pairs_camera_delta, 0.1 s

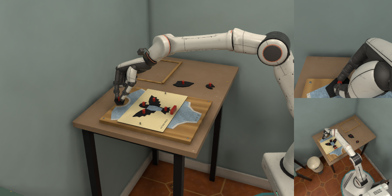R -117 -11 1375, -30 95 11, -74 -30 61, 0, tips 22 51 177, 23 80 178, 9 63 93, -14 60 82, -30 59 74. Base. Camera 745, -3 -87 -49

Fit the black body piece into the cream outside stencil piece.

position x=+21 y=-2 z=+0 rotation rx=-1.0 ry=-8.2 rz=-4.8 thumb thumb_x=+0 thumb_y=+8 thumb_z=-3 index index_x=+1 index_y=-7 index_z=-2 middle middle_x=+0 middle_y=+0 middle_z=+0 ring ring_x=+0 ring_y=+0 ring_z=-1 little little_x=+1 little_y=+0 little_z=+0 | base forward=+0 left=+0 turn_left=+0.0
